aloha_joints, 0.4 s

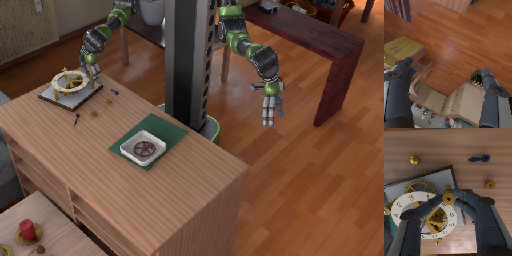R joints -12 6 89 -38 -108 -75, 482 -204 885, 0 0 -100, 20 98 0, 17, tips 0 -17 145, 12 16 146, -12 17 146. L joints 41 35 74 -29 -110 -44, 532 686 1056, 33 34 -88, -94 6 -33, 126, tips 0 75 145, 12 -74 147, -12 -74 147. Torso joints 746. Base. Camera 1761 930 2073, -67 -32 -67, -46 89 4
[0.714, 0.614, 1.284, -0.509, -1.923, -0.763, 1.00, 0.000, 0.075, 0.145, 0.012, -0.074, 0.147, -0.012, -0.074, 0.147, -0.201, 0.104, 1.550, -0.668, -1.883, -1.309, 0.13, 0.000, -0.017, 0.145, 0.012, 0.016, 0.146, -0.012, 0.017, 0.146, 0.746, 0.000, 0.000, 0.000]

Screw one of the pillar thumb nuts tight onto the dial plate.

[0.714, 0.613, 1.286, -0.509, -1.923, -0.764, 1.00, 0.000, 0.075, 0.145, 0.012, -0.074, 0.147, -0.012, -0.074, 0.147, -0.205, -0.029, 1.704, -0.652, -1.432, -1.912, 0.24, 0.000, -0.025, 0.145, 0.012, 0.023, 0.146, -0.012, 0.024, 0.146, 0.746, 0.000, 0.000, 0.000]
